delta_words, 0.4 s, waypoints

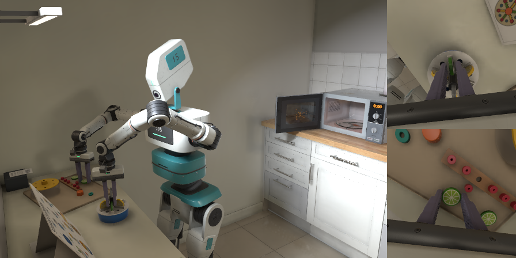R -636 750 1656, 0 100 0, -96 0 29, 44. L -383 686 1269, -1 100 0, -98 0 -22, 20. Base. Camera 778, -1 27 96, 100 3 0

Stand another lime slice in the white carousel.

R right 9 up 62 near 19 tipnear 3 ccw 4 tipright 1 close 2 L left 1 up 71 away 2 cw 1 tipleft 1 B500500500
